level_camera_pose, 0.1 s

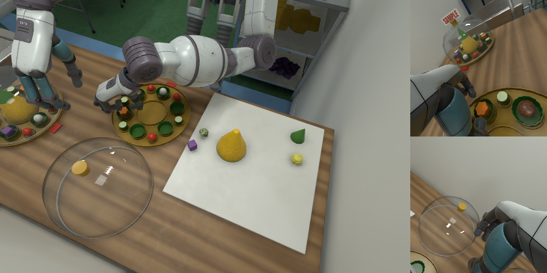R -316 388 341, 0 100 0, -27 0 -96, 48, tips 21 24 153, 34 92 155, 9 92 154. L -262 582 431, 0 100 0, 99 0 11, 30, tips 25 -24 133, 24 -95 135, 9 -55 87. Base. Camera 624, 2 87 50, 100 -3 0
R421597335500600500473500404048t500500500i500500500m500500500 L435645358500600500599500511030t500500500i500500500m500500500 B500500500

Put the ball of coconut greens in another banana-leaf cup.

Ri500500499 L444639355500600500599500513029i500502500m500501506
